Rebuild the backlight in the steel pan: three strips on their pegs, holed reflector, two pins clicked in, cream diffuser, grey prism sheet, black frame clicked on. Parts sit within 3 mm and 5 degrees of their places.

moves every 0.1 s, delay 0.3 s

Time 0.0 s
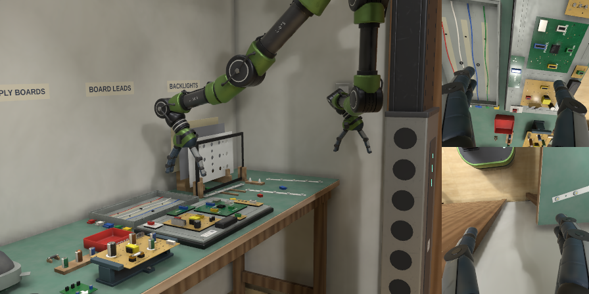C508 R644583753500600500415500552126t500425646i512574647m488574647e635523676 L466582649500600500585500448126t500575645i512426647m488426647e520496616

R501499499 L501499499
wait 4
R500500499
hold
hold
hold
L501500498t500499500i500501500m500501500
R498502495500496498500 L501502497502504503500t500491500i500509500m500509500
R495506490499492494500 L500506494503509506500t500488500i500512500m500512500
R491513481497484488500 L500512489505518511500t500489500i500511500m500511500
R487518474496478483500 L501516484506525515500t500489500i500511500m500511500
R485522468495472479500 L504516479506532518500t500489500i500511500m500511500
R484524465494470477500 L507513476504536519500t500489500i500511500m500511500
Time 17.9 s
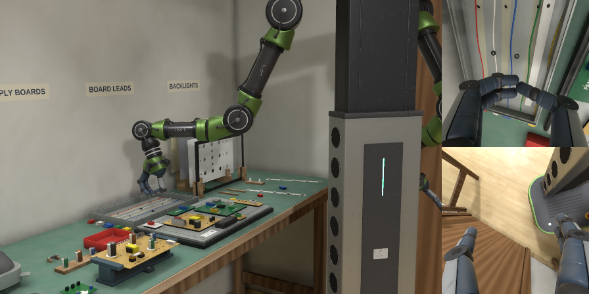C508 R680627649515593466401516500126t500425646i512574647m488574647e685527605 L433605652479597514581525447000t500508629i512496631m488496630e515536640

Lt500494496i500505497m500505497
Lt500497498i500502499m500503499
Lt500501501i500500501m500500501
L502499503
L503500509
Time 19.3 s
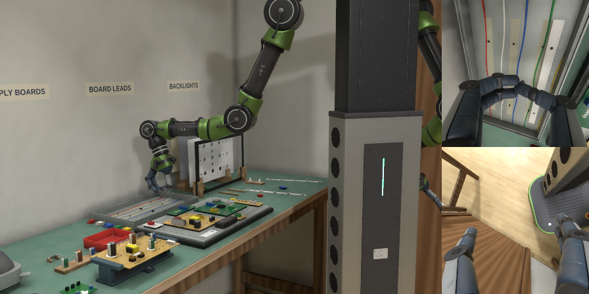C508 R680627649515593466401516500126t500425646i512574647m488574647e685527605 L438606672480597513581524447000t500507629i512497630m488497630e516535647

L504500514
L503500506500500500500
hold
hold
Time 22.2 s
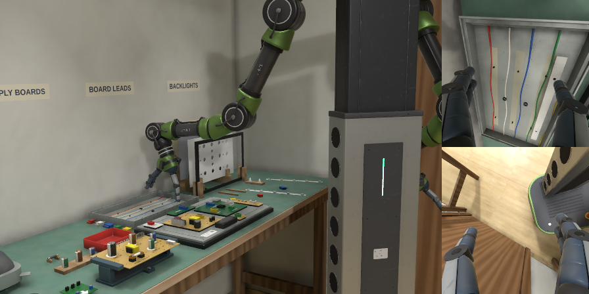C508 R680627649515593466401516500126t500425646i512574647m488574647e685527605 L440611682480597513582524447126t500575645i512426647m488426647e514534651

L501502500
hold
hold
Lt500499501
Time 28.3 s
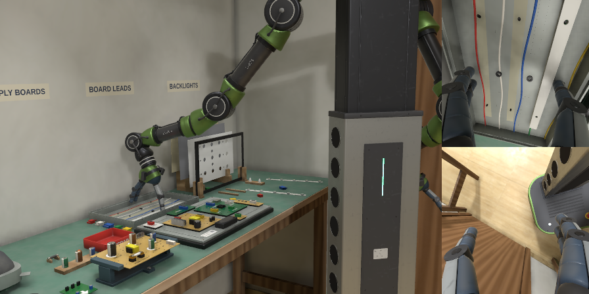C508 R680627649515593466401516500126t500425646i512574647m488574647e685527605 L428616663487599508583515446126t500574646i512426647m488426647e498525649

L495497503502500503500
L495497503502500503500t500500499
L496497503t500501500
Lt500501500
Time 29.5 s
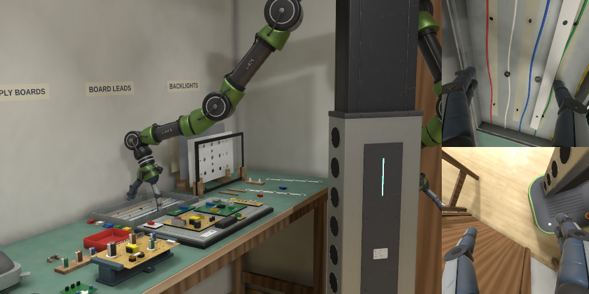C508 R680627649515593466401516500126t500425646i512574647m488574647e685527605 L426615665484598511582520447118t500569646i512433647m488434647e498525648

L507491497i500511500m500511500
L507494498499500499500i500511500m500511500
L506497499i500511498m500511496
L506500500498500498500i500511494m500511492
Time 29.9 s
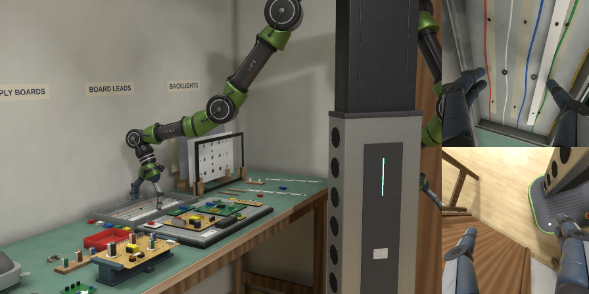C508 R680627649515593466401516500126t500425646i512574647m488574647e685527605 L427613664483598511582520447103t500567646i512446647m488447647e502528647

L506501499498500497500i500512488m500513486
L506501500i500512486m500512487
L506501500498500497500i500511490m500511492
L507501500i500510495m500510497
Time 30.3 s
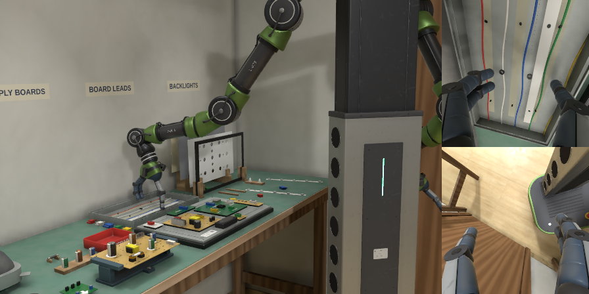C508 R680627649515593466401516500126t500425646i512574647m488574647e685527605 L429613664485598510583518447090t500569646i512461641m488463639e502528647

L507501500498500497500t500498500i500502499m500502499
L507502500t500492501i500500499m500500499
L506501500498500497500t500497500i500504499m500504499
L506501500t500491500i500506499
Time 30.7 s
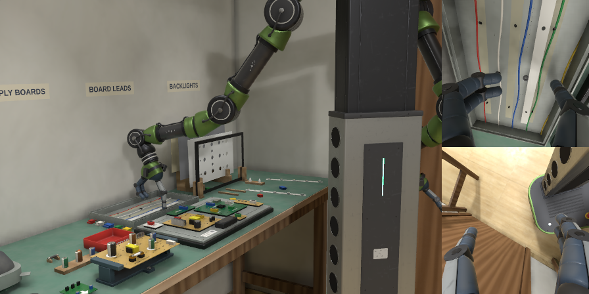C508 R680627649515593466401516500126t500425646i512574647m488574647e685527605 L431613664488599508583514446078t500569646i512473631m488474631e502528648

L506501500498500497500t500490499m500504500
L506502500t500489499
L506502500498500497500t500489499i500501500
L506501500t500488497
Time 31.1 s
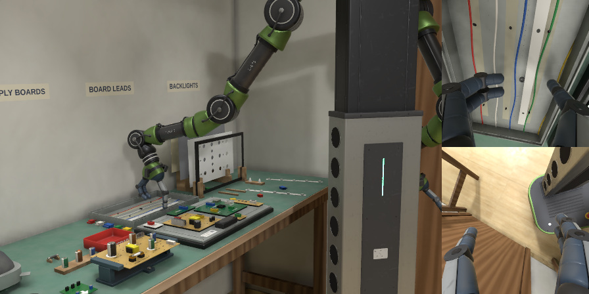C508 R680627649515593466401516500126t500425646i512574647m488574647e685527605 L433614664491599506584511446065t500559646i512477631m488477630e501527648

L507501500498500497500t500487493
L507501500t500486486
L506501500498500497500t500487487
L506501500t500488491
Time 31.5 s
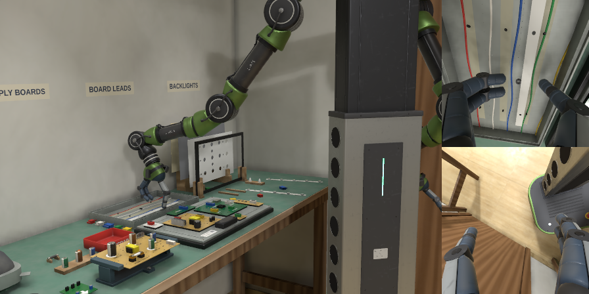C508 R680627649515593466401516500126t500425646i512574647m488574647e685527605 L434615664494600504584507446049t500544643i512478630m488478630e501527649

L506501500498499497500t500489496
L506502500t500501500i500501500m500501500
L506501500498500497500t500498498i500503499m500503499
L506502500t500499499i500501500m500501500
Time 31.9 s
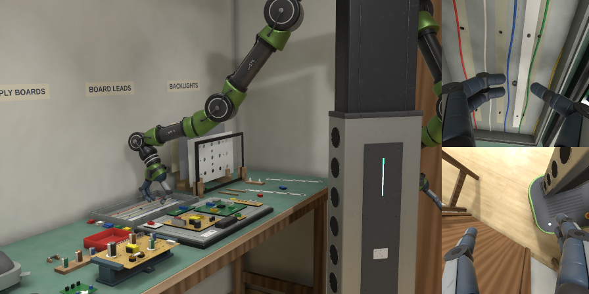C508 R680627649515593466401516500126t500425646i512574647m488574647e685527605 L436615664497600502584504446034t500528630i512478630m488478630e500526650

L507502500498500497500t500494498i500502499m500502499
L507502500t500493498i500503499m500503499
L507501500498500497500t500492497i500504498m500504498
L506501500t500501501i500498501m500498501
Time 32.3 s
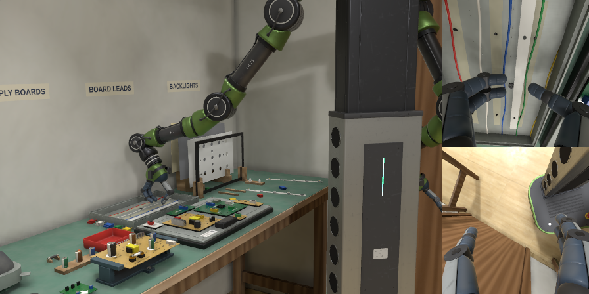C508 R680627649515593466401516500126t500425646i512574647m488574647e685527605 L438616664500600500584500446030t500526629i512479630m488479630e499525651

L506501500498500497500t500502503
L506501500
L505501500499500498500
hold
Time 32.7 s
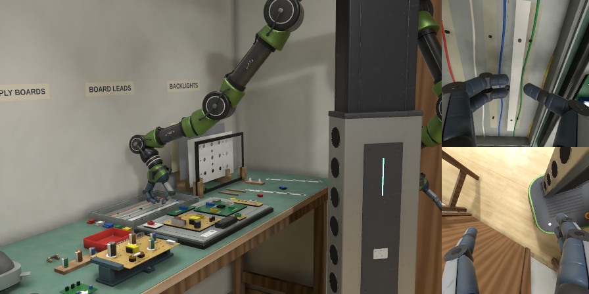C508 R680627649515593466401516500126t500425646i512574647m488574647e685527605 L440617664503600498584497446026t500523628i512480630m488480630e498524651

hold
hold
hold
L500502500501500501500
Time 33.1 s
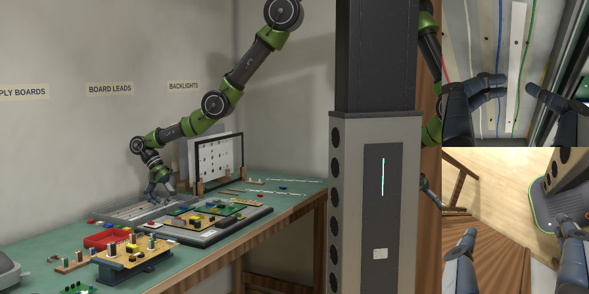C508 R680627649515593466401516500126t500425646i512574647m488574647e685527605 L441618664504600497584495446028t500523630i512479630m488479630e497523652

L499505500501500502500
L499508501502499503500
L499510501
L500509500501500502500
L500507500
hold
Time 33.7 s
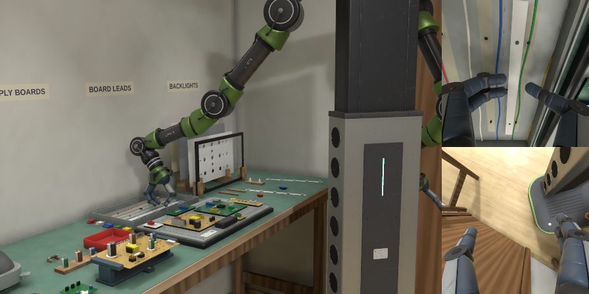C508 R680627649515593466401516500126t500425646i512574647m488574647e685527605 L440619664503600499584497446028t500523630i512479630m488479630e497523652

hold
hold
hold
Lt500495499i500504500m500504500
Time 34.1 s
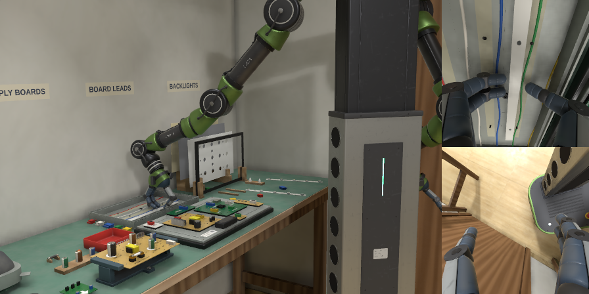C508 R680627649515593466401516500126t500425646i512574647m488574647e685527605 L440622664501600499584498446028t500523630i512479630m488479630e495522652

Li500505500m500505500
Lt500495500i500505500m500505500
Lt500495500i500505500m500505500
Lt500495500i500505500m500505500
Lt500495500i500505500m500505500
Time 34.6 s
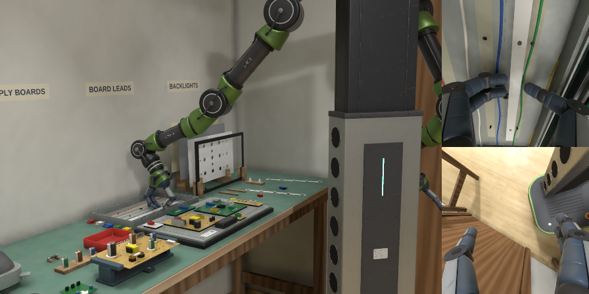C508 R680627649515593466401516500126t500425646i512574647m488574647e685527605 L440622664501600499584498446021t500519629i512482631m488482630e495522652

Lt500495500i500505500m500505500
Lt500499500i500501500m500501500
Lt500498498i500501499m500501499
hold
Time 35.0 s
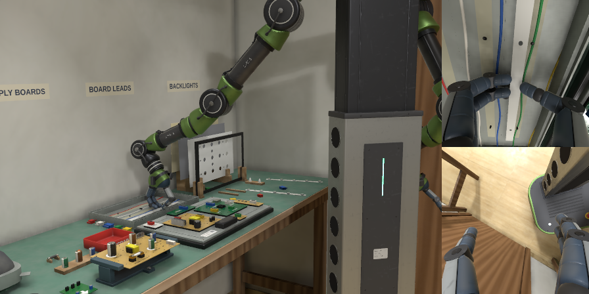C508 R680627649515593466401516500126t500425646i512574647m488574647e685527605 L440622664501600499584499446009t500513629i512488631m488488631e495522652

Lt500496498i500503499m500503499
hold
Lt500497499
hold
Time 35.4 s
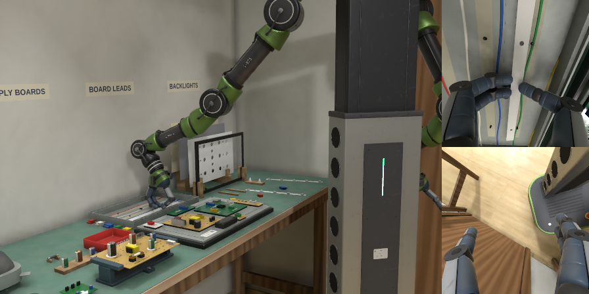C508 R680627649515593466401516500126t500425646i512574647m488574647e685527605 L440622664501600499584498446009t500513629i512488630m488488630e495522652

hold
L501498499
L501496499
L501491500501500502500
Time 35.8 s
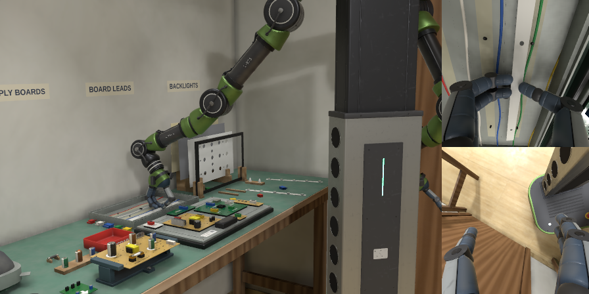C508 R680627649515593466401516500126t500425646i512574647m488574647e685527605 L440622664501600499584498446008t500513629i512488630m488488630e495522652

L501485500502500504500
L502479499505500508500
L503474498507500511500
L505471497510500514500
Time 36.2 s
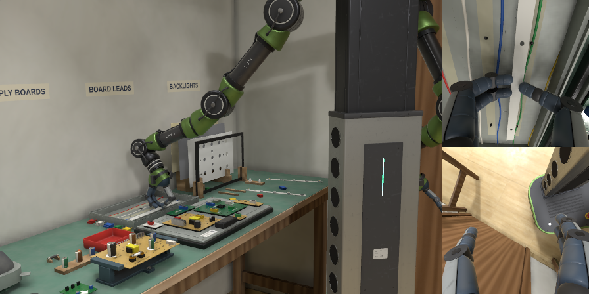C508 R680627649515593466401516500126t500425646i512574647m488574647e685527605 L440620664500600500584500446008t500513629i512488631m488488631e499525651

L506470496511500516500
L506474496509500514500
L505479497507500512500
L503487499
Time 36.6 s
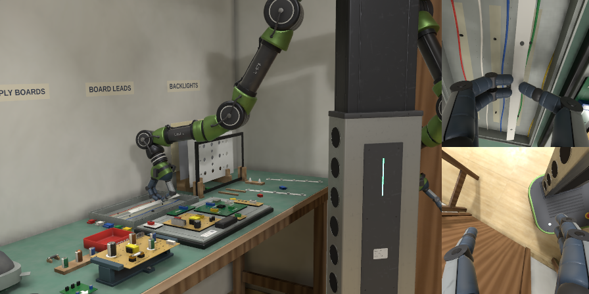C508 R680627649515593466401516500126t500425646i512574647m488574647e685527605 L441612664487599509583516447008t500514629i512488631m488488631e514535645

hold
L501497500
hold
hold
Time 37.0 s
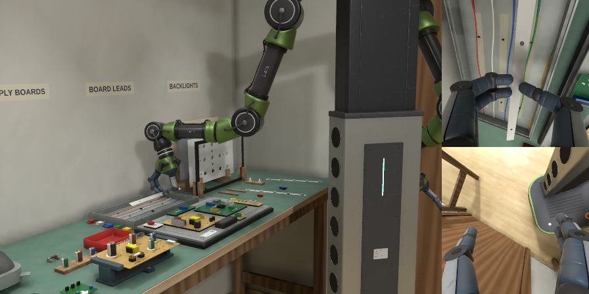C508 R680627649515593466401516500126t500425646i512574647m488574647e685527605 L442607663477596515581527448008t500514629i512488631m488488631e523538642

hold
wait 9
R495497503500500503500t500508500i500492500m500492500 L504496502502497503500
R489494507499500507500t500512500i500488500m500488500 L509492505504493506500
R477488514498500514500t500511500i500489500m500489500 L519484509509487511500
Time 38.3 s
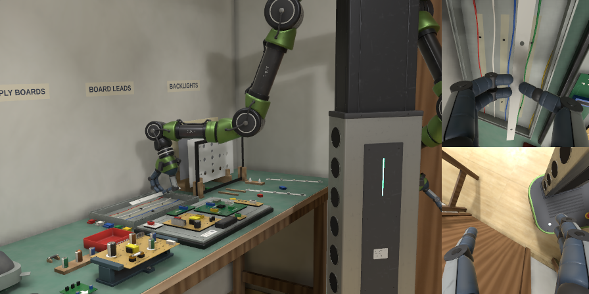C508 R680627649515593466401516500126t500425646i512574647m488574647e685527605 L441606664477596515581528448008t500514629i512488631m488488631e523539642

R468482519497501521500t500510499i500490499m500490499 L528475513513482515500
R460478524497501525500t500511500i500489500m500489500 L536466516517477516500
R457476527496501528500t500511500i500489500m500489500 L541459518520473514500
R454475528496500529500t500512500i500488500m500488500 L543456518523471509500
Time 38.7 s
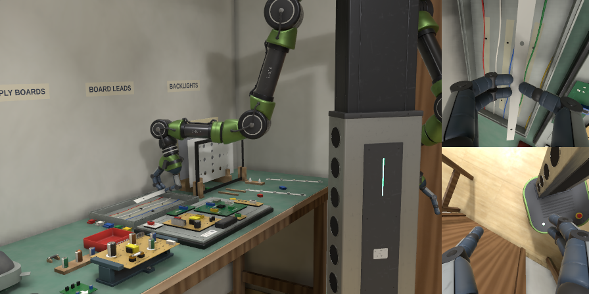C508 R674624652504593464400505501105t500438646i512560647m488560647e680528604 L445603666466592518583539460008t500514629i512488631m488488631e533541640

R453475529496500530500t500511498i500489497m500489497 L543455519525470504500
R453475529496500530500t500511493i500489492m500489492 L542457520526471497500
R453475529496501529500t500512487i500487486m500487486 L540459520526472491500
R453475529497501529500t500512486i500488487m500488487 L539462521525474485500
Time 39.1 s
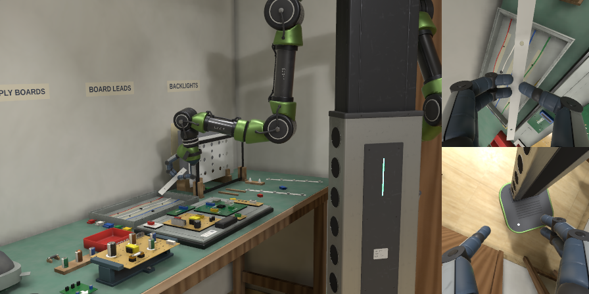C508 R657616661472587460404471502072t500454645i512544645m488544645e671530605 L459588673447581525584554502008t500514630i512488631m488488631e554544634

R452475528496501530500t500511490i500489491m500489491 L540465522524476481500
R452476528496501530500t500511495i500490496m500490496 L543468525522479476500
R452476528496500530500t500503498i500499498m500499498 L547471527520483471500
R452476528496501530500t500513494i500491497m500491497 L551474531518487466500
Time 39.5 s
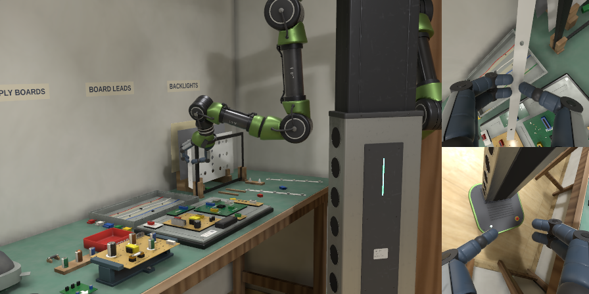C508 R643609669450575457416446504045t500468631i512530632m488530632e667534612 L470577679449580531585540535008t500514630i512488631m488488631e564543631

R452476528496501530500t500503500i500498500m500498500 L556479533516491463500
R452476528496501530500t500511496i500491498m500491498 L561485535514496460500
R451476528496501529500t500499503i500499502m500499502 L564490535511500459500
R451476528496501529500t500506498i500495499m500495499 L567495533509505459500
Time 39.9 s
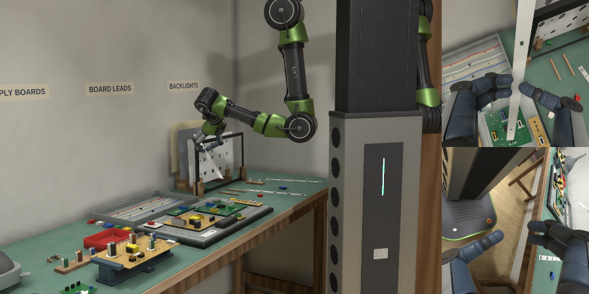C508 R627601678429553454437422507027t500478627i512523629m488523629e665538621 L486569688471586541584502554008t500514630i512488631m488488631e566543630

R451477528496501529500t500496503i500502502m500502502 L569498531507508460500
R451477527496501530500i500502501m500502501 L571500528507512462500
R450477527495501530500 L572501526506515463500
R450477527495501530500 L573501525507517464500
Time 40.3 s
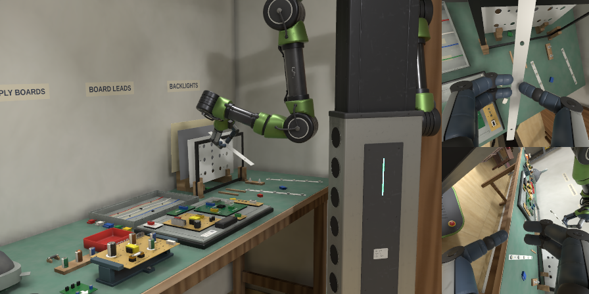C508 R612593687416526453465407511021t500481627i512519630m488519630e665541632 L507566700510586551577461551008t500514630i512488631m488488631e566543629

R450477527495501529500t500499500 L573502524508517464500
R450477527496501529500 L572503522508516465500
R449477527496501529500 L568504520507515467500
R450478526496502528500 L556504515506512473500
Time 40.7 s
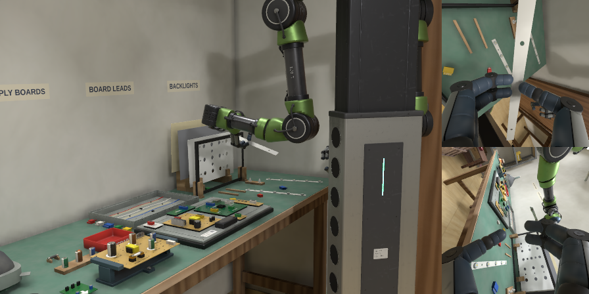C508 R596585695412496452496401516027t500477630i512522631m488522631e664543645 L531566708549570551562430535008t500514630i512488631m488488631e565543627

R452479525496502527500 L541503511504509480500
R460483520496501522500 L525502506503505488500
R469487515497501516500
R481493508498501509500
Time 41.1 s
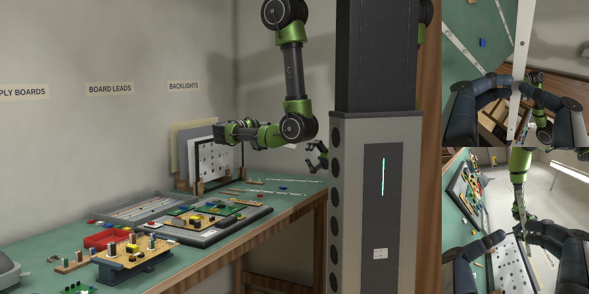C508 R580577704418467454527406520028t500477630i512522631m488522631e659543660 L550566714575547546541412523008t500514630i512488631m488488631e563543625

L502500499500500499500
hold
hold
hold
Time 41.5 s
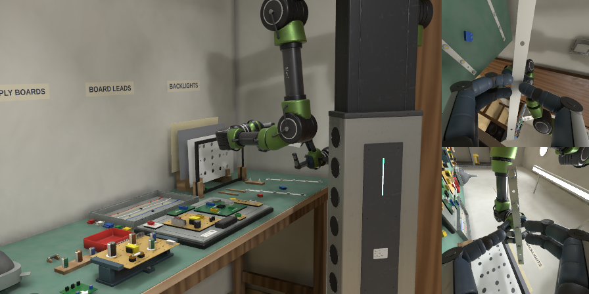C508 R572573708423454455540411523028t500477630i512522631m488522631e655542668 L553567715578542545537409521008t500514630i512488631m488488631e562543625

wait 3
R501499498
hold
hold
R501499499
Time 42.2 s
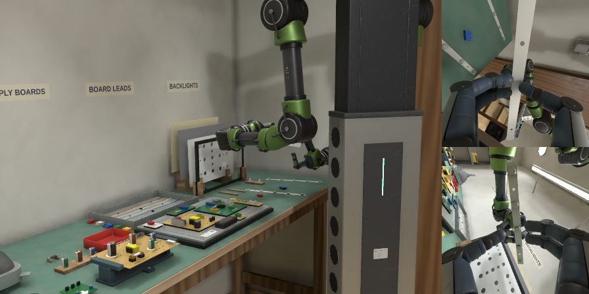C508 R572573708423454456540411522028t500477630i512522631m488522631e655542668 L553567715578542545537409521008t500514630i512488631m488488631e562543625

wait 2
R496497497
R492494495500500501500
R486490491
R481487489
R479485488
